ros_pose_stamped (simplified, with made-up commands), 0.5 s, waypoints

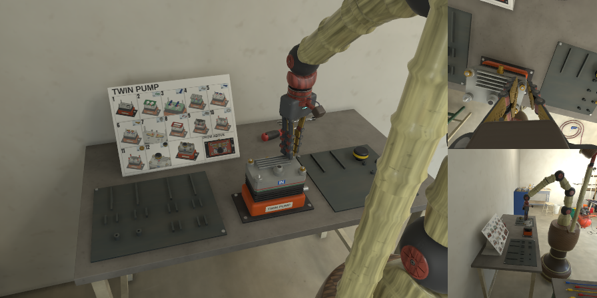R 535 86 970, 0 -1 -100, 41 -91 1, 22. Base. Camera -275 417 1582, 80 -12 -59, -15 -99 0
pose: {position: {x: 0.5350, y: 0.0856, z: 0.9699}, orientation: {x: 0.978, y: 0.210, z: 0.000, w: 0.003}}
gripper: {position: 0.0221}
base: {forward: 0.0000, left: 0.0000, turn_left: 0.000}

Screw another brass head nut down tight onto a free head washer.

pose: {position: {x: 0.5288, y: 0.0898, z: 0.9700}, orientation: {x: 0.701, y: 0.714, z: -0.001, w: 0.004}}
base: {forward: 0.0000, left: -0.0001, turn_left: 0.000}
